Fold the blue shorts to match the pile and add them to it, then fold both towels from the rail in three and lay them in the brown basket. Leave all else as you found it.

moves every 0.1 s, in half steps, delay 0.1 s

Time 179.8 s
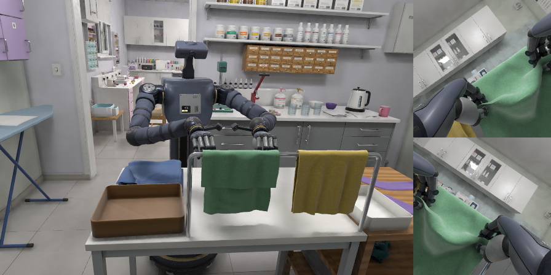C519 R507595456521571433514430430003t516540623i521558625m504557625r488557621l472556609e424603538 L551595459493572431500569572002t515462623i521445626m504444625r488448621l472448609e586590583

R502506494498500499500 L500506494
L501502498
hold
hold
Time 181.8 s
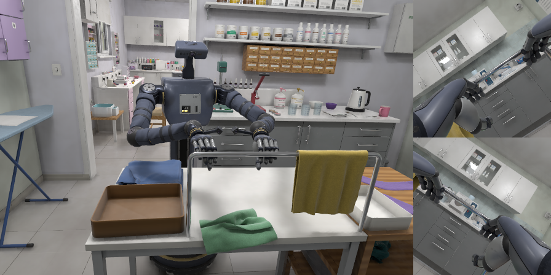C519 R508597454521570432514429431046t515516624i521577625m504577625r488578621l472580609e424604538 L551597457493571430500571571046t515484624i521423626m504423625r488422622l472420610e585592582

hold
R499500502 L499500502
R499500504 L499498504
R498498508 L500496508
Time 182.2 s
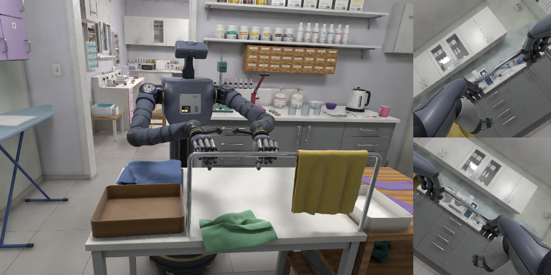C519 R508597454521570432514429431046t515516624i521577625m504577625r488578621l472580609e424604538 L551597457493571430500571571046t515484624i521423626m504423625r488422622l472420610e585592582

R499494512 L499494512
R498488514 L500490515
R497484516502500501500 L500486515502500501500
R497476518504500501500 L499478516504500499500e517474505
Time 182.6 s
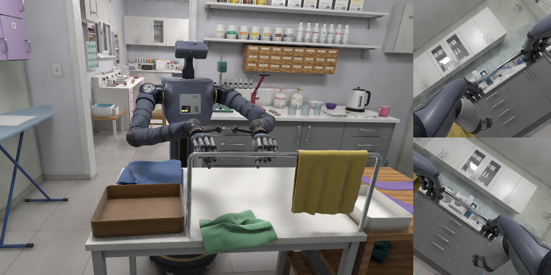C519 R507596456521570432514429431046t515516624i521577625m504577625r488578621l472580609e423604539 L551596460493571430500571571046t515484624i521423626m504423625r488422622l472420610e586592584

R498468520504500501500 L496468520504500499500
R498464520506500500500 L498462520504500501500
R497460516506500500500e499474487 L497462516506500502500
R500458508504500501500 L500460508506500500500
